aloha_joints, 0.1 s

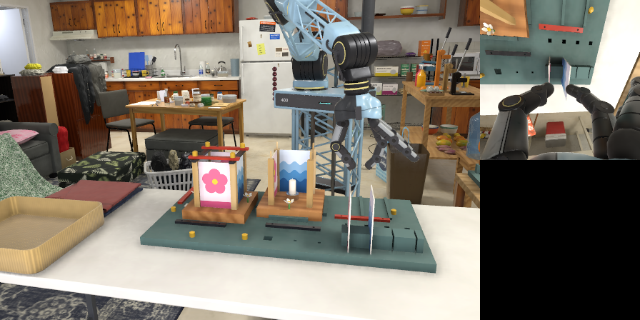R joints -17 59 43 69 -34 63 -59, 696 553 245, -5 9 -99, -47 88 10, 21, tips 0 -23 176, 30 124 157, 0 21 178, -30 125 157. Torso joints 607. Base. Camera 1642 988 542, -71 -64 -27, -66 75 -3
[-0.304, 1.031, 0.744, 1.201, -0.591, 1.107, -1.034, 0.14, 0.000, -0.023, 0.176, 0.030, 0.124, 0.157, 0.000, 0.021, 0.178, -0.030, 0.125, 0.157, 0.607, 0.000, 0.000, 0.000]

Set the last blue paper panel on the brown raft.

[-0.359, 1.080, 0.729, 1.114, -0.598, 1.122, -1.033, 0.14, 0.000, -0.024, 0.175, 0.030, 0.124, 0.157, 0.000, 0.021, 0.178, -0.030, 0.125, 0.157, 0.607, 0.000, 0.000, 0.000]
